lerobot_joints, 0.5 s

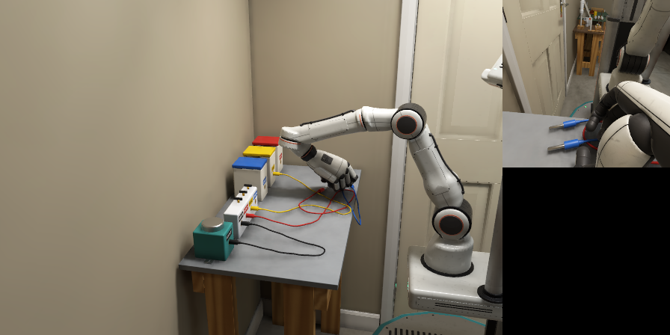R joints 9 21 88 -79 146 136, 453 -193 874, -12 -47 -87, -97 24 0, 15, tips 24 41 155, 25 93 157, 9 61 105, -14 57 94, -30 55 85. Torso joints 283. Base. Camera 283 1539 1624, 27 -89 -36, -96 -27 -4
{"j1.pos": 8.9, "j2.pos": 20.8, "j3.pos": 88.3, "j4.pos": -79.1, "j5.pos": 145.7, "j6.pos": 136.4, "grip.pos": 11, "thumb_x.pos": 24.1, "thumb_y.pos": 41.0, "thumb_z.pos": 154.8, "index_x.pos": 24.6, "index_y.pos": 93.0, "index_z.pos": 156.6, "middle_x.pos": 8.8, "middle_y.pos": 61.4, "middle_z.pos": 105.2, "ring_x.pos": -13.9, "ring_y.pos": 57.0, "ring_z.pos": 94.2, "little_x.pos": -30.2, "little_y.pos": 55.3, "little_z.pos": 84.8, "t1.pos": 283.1, "forward.pos": 0.0, "left.pos": 0.0, "turn_left.pos": 0.0}

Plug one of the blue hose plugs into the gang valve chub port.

{"j1.pos": 8.9, "j2.pos": 19.8, "j3.pos": 91.6, "j4.pos": -76.3, "j5.pos": 136.9, "j6.pos": 137.3, "grip.pos": 6, "thumb_x.pos": 24.1, "thumb_y.pos": 46.0, "thumb_z.pos": 154.8, "index_x.pos": 24.7, "index_y.pos": 87.7, "index_z.pos": 156.6, "middle_x.pos": 9.0, "middle_y.pos": 61.9, "middle_z.pos": 104.9, "ring_x.pos": -13.9, "ring_y.pos": 56.9, "ring_z.pos": 94.2, "little_x.pos": -30.2, "little_y.pos": 55.5, "little_z.pos": 84.6, "t1.pos": 283.1, "forward.pos": 0.0, "left.pos": 0.0, "turn_left.pos": 0.0}
